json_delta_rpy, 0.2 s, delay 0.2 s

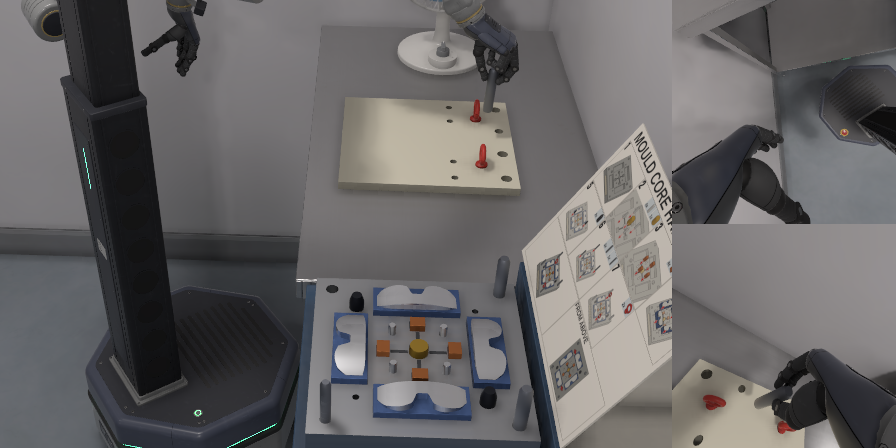R 578 -329 168, 0 0 -100, 71 -70 0, 12, tips 15 33 124, 24 59 125, 7 60 125, -10 41 57, -22 41 52. L 116 258 63, -67 14 -73, -74 -9 66, 96, tips 15 12 123, 21 -106 124, 4 -106 125, -13 -107 122, -28 -104 102. Base. Camera -598 -1546 1087, 43 66 -62, 84 -54 1

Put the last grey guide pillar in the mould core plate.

{"right": {"position": {"x": -40.1, "y": -25.9, "z": 6.3}, "rotation": {"roll": -0.2, "pitch": -0.3, "yaw": -9.3}, "grip": 0.00, "thumb": {"thumb_x": 1.0, "thumb_y": 0.3, "thumb_z": 0.0}, "little": {"little_x": -0.5, "little_y": 1.3, "little_z": -1.2}}}
